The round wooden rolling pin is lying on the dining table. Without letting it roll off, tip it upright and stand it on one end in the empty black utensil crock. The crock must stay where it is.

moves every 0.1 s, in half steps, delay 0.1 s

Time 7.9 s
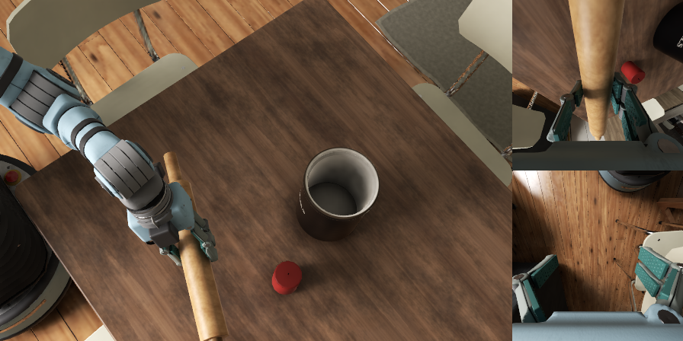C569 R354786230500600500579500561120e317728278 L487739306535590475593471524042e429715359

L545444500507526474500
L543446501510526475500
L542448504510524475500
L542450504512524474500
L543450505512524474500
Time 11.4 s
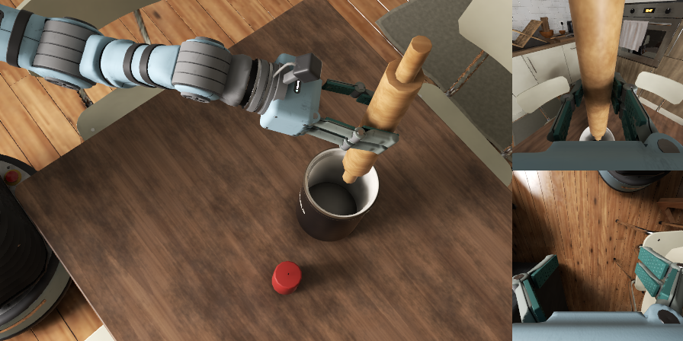C569 R354786230500600500579500561120e317728278 L547674332595526484484500401042e445688364

hold
L498496501
hold
L494514502
L486544503499500498500
L486578503
L491598503
L494610502
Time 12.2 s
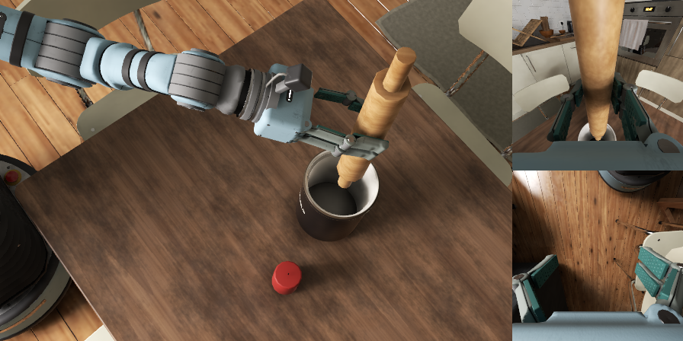C569 R354786230500600500579500561120e317728278 L545681332596525484484500401042e443695368

L496614501
L496606500
L496586500
L496564500
L496544501
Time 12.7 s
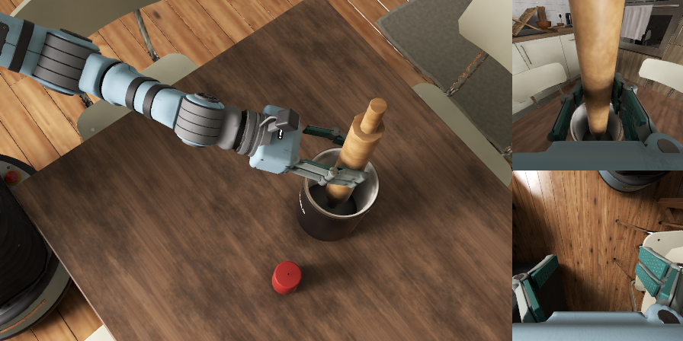C569 R354786230500600500579500561120e317728278 L545711332596525484484500401042e438706371

L496522501
hold
L497498499
hold
hold
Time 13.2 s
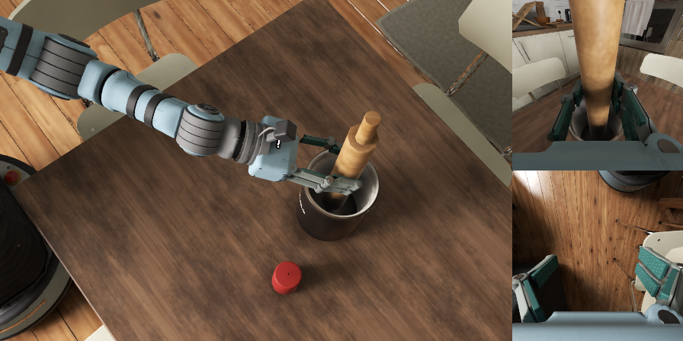C569 R354786230500600500579500561120e317728278 L545718333595526484484500401042e437708370

L498496501
hold
L497494503
hold
L498494501
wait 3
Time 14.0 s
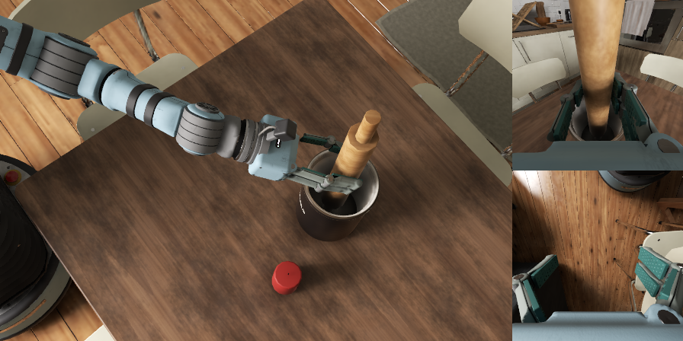C569 R354786230500600500579500561120e317728278 L545718333595526484484500401042e437708370

L497502499
L498506501
L498508501
L498508501
L498508501
L498508501
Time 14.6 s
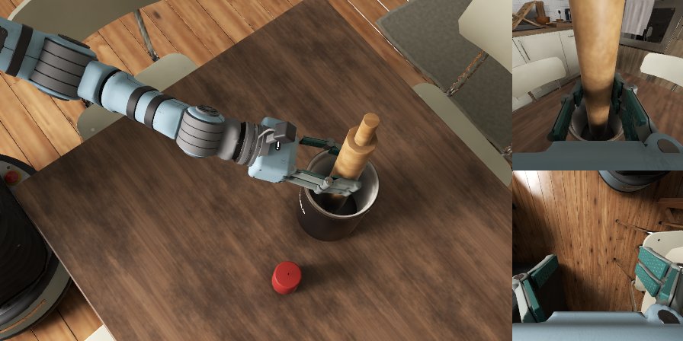C569 R354786230500600500579500561120e317728278 L545720333595525484484500401042e436708370

L496510501
L498496501
hold
hold
hold
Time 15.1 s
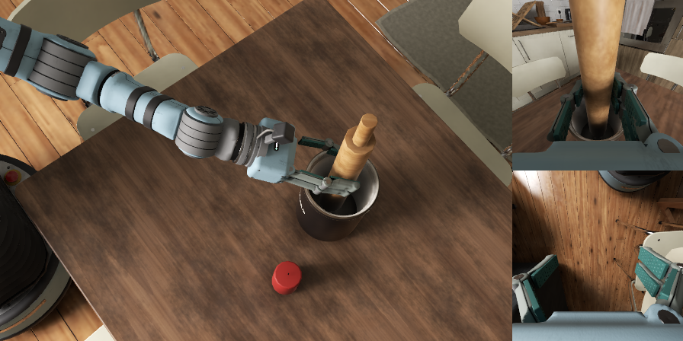C569 R354786230500600500579500561120e317728278 L545720333595526484484500401042e436708370

hold
hold
L498498501500500500527
hold
hold
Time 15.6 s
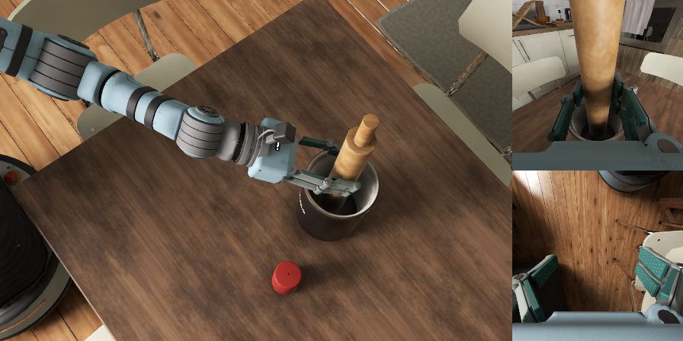C569 R354786230500600500579500561120e317728278 L545720333595525484484500401046e436708370

hold
hold
hold
L488500502500500500540
L466498506500500500540
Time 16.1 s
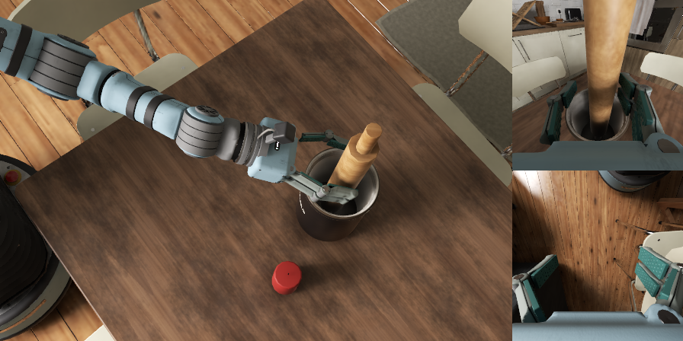C569 R354786230500600500579500561120e317728278 L545720333595526484484500401069e436708370

L440492510500500500540
L414484515499500498534
L399476516
L397470515
L407470513
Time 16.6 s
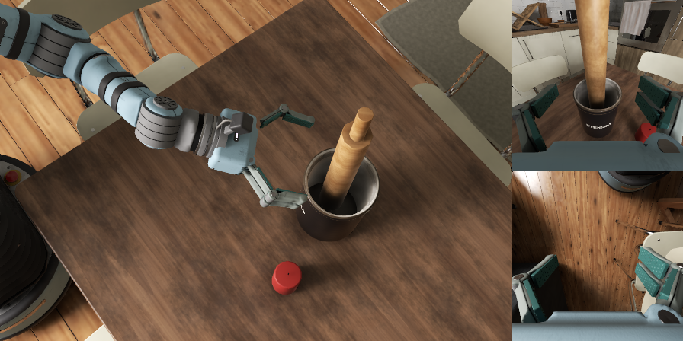C569 R354786230500600500579500561120e317728278 L527717336596525484484500401120e430716386

L430474511
L458482507501500502500
L484492502
hold
hold
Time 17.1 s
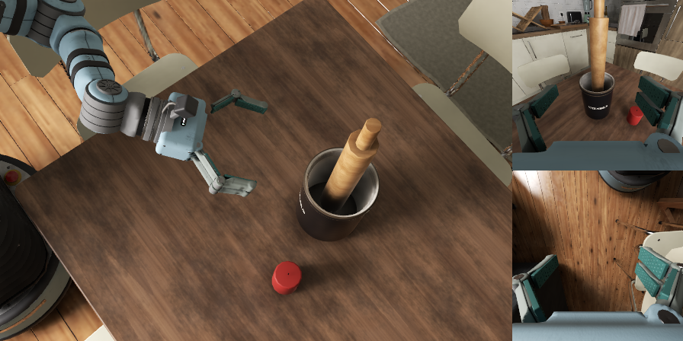C569 R354786230500600500579500561120e317728278 L511711338595525484483500401120e428715397

hold
hold
hold
hold
L500500500
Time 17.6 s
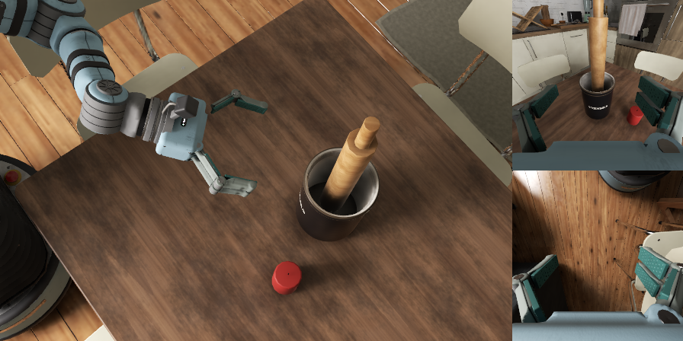C569 R354786230500600500579500561120e317728278 L511711338595525484483500401120e428715397

hold
hold
hold
hold
hold
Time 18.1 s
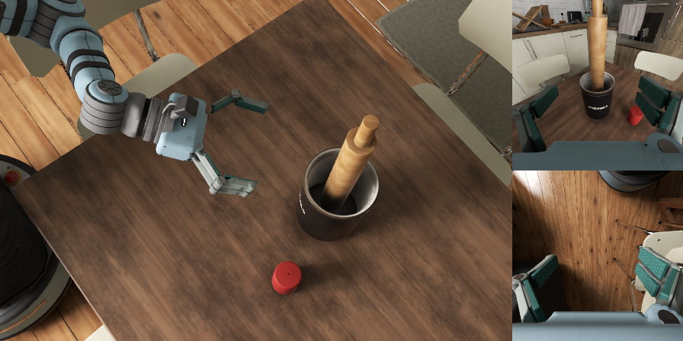C569 R354786230500600500579500561120e317728278 L511711338595525484483500401120e428715397

hold
hold
hold
hold
hold
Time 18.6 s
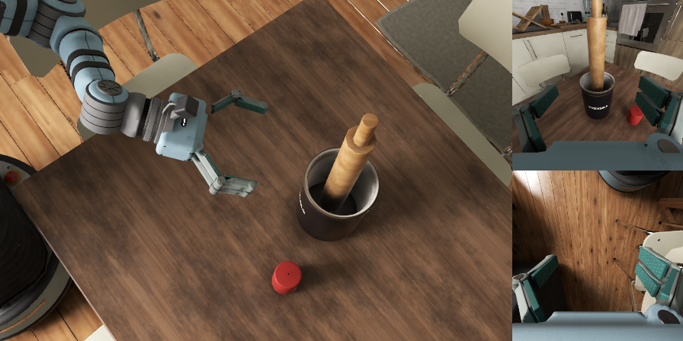C569 R354786230500600500579500561120e317728278 L511711338595525484483500401120e428715397

hold
hold
hold
hold
hold
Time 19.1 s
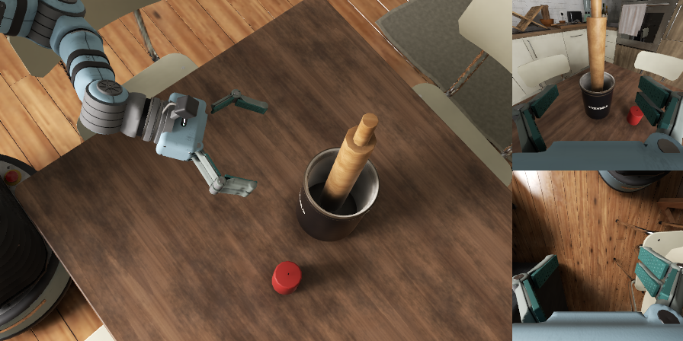C569 R354786230500600500579500561120e317728278 L511711338595525484483500401120e428715397

hold
hold
hold
hold
hold
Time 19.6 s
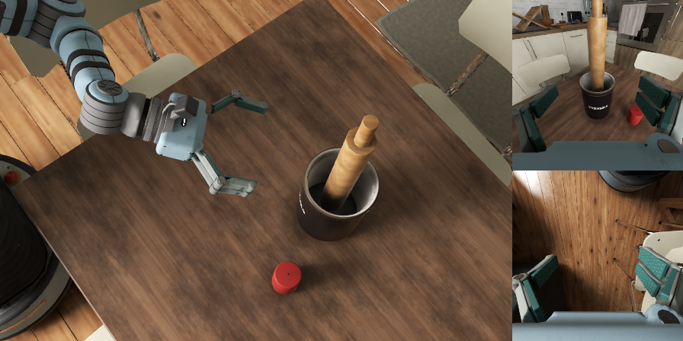C569 R354786230500600500579500561120e317728278 L511711338595525484483500401120e428715397

done
